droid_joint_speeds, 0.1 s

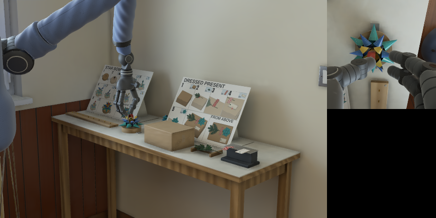R joints 29 130 -60 129 -49 11 -18, 276 -726 108, 2 -2 -100, -53 85 -3, 22, tips 0 -22 175, 15 22 178, -15 22 178. Torso joints 611. Base. Camera -2056 -442 645, 96 -19 -22, -19 -98 1

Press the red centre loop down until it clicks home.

[0.02, 0.09, 0.06, 0.00, -0.04, 0.10, -0.02, 0.82, 0.000, 0.000, 0.000, 0.000, 0.000, 0.000, 0.000, 0.000, 0.000, 0.001, 0.000, 0.000, 0.00]
